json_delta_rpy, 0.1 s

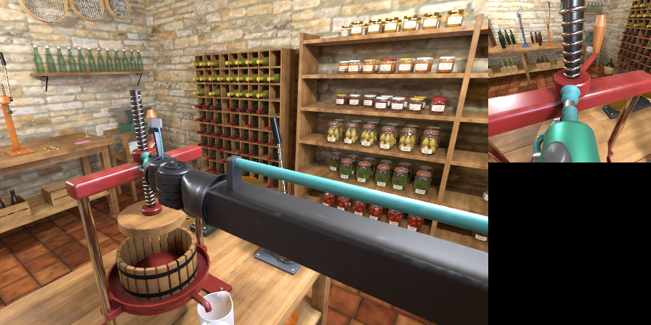R 989 863 1219, 89 45 2, 43 -87 23, 0. Camera 355 717 1403, 94 -12 -32, -14 -99 -2

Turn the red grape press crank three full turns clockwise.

{"arm": {"position": {"x": 0.0, "y": 1.6, "z": 0.0}, "rotation": {"roll": 0.1, "pitch": 0.1, "yaw": -2.2}}}
